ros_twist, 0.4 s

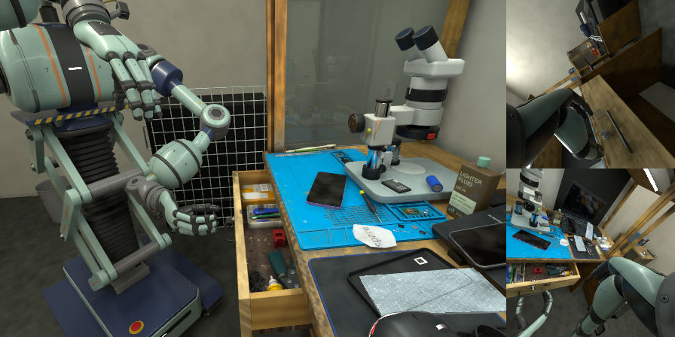R 531 -57 346, 0 0 -100, 100 0 0, 96, tips 15 -12 123, 21 106 124, 4 106 125, -13 107 122. L 566 57 70, 71 70 -7, -70 72 0, 58, tips 15 -10 124, 21 -83 126, 4 -84 125, -12 -83 122. Camera 973 -270 428, -59 69 -41, 77 64 -3

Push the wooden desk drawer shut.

right_twist: {linear: {x: 0.000, y: 0.000, z: 0.000}, angular: {x: 0.00, y: 0.00, z: 0.00}}
right_gripper: {position: 0.096}
right_thumb: {thumb_x: 0.000, thumb_y: 0.000, thumb_z: 0.000}
right_index: {index_x: 0.000, index_y: 0.000, index_z: 0.000}
right_middle: {middle_x: 0.000, middle_y: 0.000, middle_z: 0.000}
right_ring: {ring_x: 0.000, ring_y: 0.000, ring_z: 0.000}
left_twist: {linear: {x: 0.019, y: 0.024, z: -0.016}, angular: {x: 0.09, y: -0.08, z: 0.00}}
left_gripper: {position: 0.059}
left_thumb: {thumb_x: 0.000, thumb_y: 0.000, thumb_z: 0.000}
left_index: {index_x: 0.000, index_y: 0.000, index_z: 0.000}
left_middle: {middle_x: 0.000, middle_y: 0.000, middle_z: 0.000}
left_ring: {ring_x: 0.000, ring_y: 0.000, ring_z: 0.000}
